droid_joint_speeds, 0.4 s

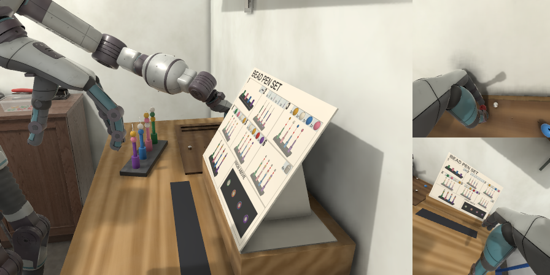R joints 67 85 -75 136 -136 60 -118, 488 -349 288, 0 0 -100, 100 0 0, 119, tips 21 -14 152, 30 130 154, 6 130 155. L joints 53 36 -61 72 21 -59 87, 824 299 29, 13 -16 -98, -78 -63 0, 6, tips 22 -37 153, 24 -72 155, 9 -54 88. Torso joints 565. Base. Camera 720 -845 482, -1 93 -37, 100 1 -1

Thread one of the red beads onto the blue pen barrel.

[0.00, 0.00, 0.00, 0.00, 0.00, 0.00, 0.00, 0.00, 0.000, 0.000, 0.000, 0.000, 0.000, 0.000, 0.000, 0.000, 0.000, 0.01, 0.02, 0.01, 0.04, 0.01, -0.04, -0.01, 1.00, 0.000, 0.000, 0.000, 0.000, 0.000, 0.000, 0.000, 0.000, -0.011, 0.000, 0.000, 0.000, 0.000]
